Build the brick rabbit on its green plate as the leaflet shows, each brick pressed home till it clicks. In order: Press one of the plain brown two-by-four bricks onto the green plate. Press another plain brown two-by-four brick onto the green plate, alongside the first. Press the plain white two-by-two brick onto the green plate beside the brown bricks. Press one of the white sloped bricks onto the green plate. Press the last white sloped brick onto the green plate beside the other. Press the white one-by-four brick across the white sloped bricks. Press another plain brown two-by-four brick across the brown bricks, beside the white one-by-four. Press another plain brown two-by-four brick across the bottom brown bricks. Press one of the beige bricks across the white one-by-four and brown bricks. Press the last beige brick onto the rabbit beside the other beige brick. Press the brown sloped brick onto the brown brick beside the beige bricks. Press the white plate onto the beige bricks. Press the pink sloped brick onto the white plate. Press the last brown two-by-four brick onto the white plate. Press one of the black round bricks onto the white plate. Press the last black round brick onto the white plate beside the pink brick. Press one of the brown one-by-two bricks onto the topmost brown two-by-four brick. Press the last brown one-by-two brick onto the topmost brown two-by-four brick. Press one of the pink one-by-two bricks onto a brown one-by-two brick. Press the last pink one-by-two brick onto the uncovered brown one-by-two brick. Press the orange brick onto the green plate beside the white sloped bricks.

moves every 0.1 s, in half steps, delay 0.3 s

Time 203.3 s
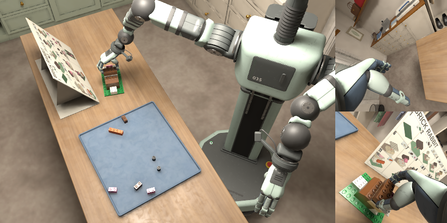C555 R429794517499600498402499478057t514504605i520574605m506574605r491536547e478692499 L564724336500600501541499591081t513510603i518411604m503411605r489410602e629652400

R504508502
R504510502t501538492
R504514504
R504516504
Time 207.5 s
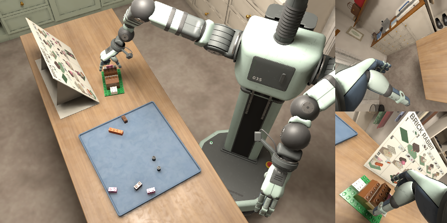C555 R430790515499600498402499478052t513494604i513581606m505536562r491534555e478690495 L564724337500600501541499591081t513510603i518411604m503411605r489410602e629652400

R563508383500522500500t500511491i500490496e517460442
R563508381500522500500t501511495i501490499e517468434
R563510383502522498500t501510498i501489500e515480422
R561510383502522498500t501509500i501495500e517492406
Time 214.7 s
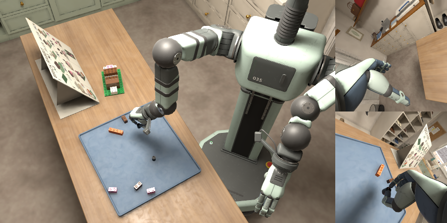C555 R466796443500600500414500552004t515527590i515550592m505537556r491535549e498683435 L564724336500600501541499591081t513510603i518411604m503411605r489410602e629652401

R441482621
R441482621500502500500
R441482621
R439482621500502502500
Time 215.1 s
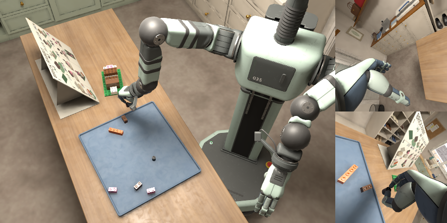C555 R452793469500600500415500553004t515527590i515550592m505538555r491535549e488679453 L564724337500600501541499591081t513510603i518411604m503411605r489410602e629652401

R439484623
R439486621502502500500
R441494619502502500500
R445502613500502500500
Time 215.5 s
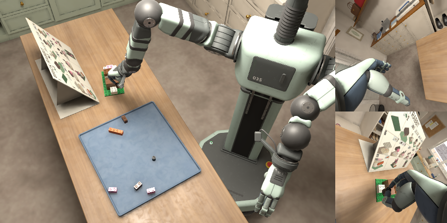C555 R439790494500600500416500554004t515527590i515550592m505538555r491535549e483677472 L564724337500600501541499591081t513510603i518411604m503411605r489410602e629652401

R455518592
R467528568500502502500
R484532538
R496528514
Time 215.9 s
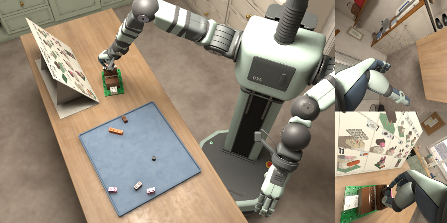C555 R426789518500600500417500555004t515527590i515550592m505538555r491535549e480681484 L564724336500600501541499591081t513510603i518411604m503411605r489410602e629652400

R504518502500500500500i501496498m500499501r500500501
Rt500502500i501497499
Rt500502500i501497499m500499500r500501500
Rt500501501i500499501m500500506r500499506
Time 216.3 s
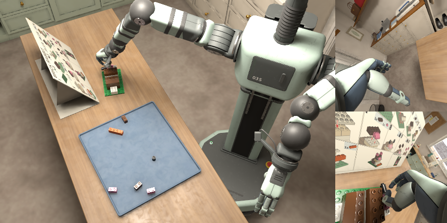C555 R422796524500600500417500556001t515529589i515548591m505538555r491535549e477690491 L564724336500600501541499591081t513510603i518411604m503411605r489410602e629652400

Rt500503501i500497501
Rt500504501i500497501
hold
R502490500t500504500m500500501
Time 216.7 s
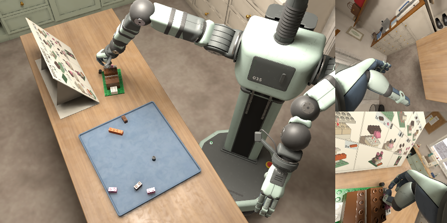C555 R422796524500600500417500556000t515530590i516545591m505536559r492534552e477690491 L564724336500600501541499591081t513510603i518411604m503411605r489410602e629652400

R502480502t500500499
R504478502t500502498i500497498m500500499r500500499
R504480500m500500498r500500497
Rm500500497
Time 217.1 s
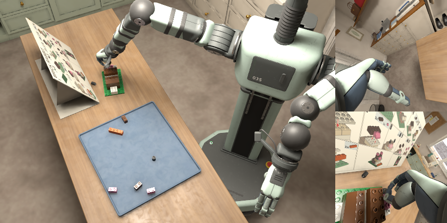C555 R422795524500600500417500556000t515534591i516544592m505537562r491534556e477690491 L564724336501600501541499591081t513510603i518411604m503411605r489410602e629652400

Rm500500497
R502498502r500500498
Rm500500498r500501498
hold
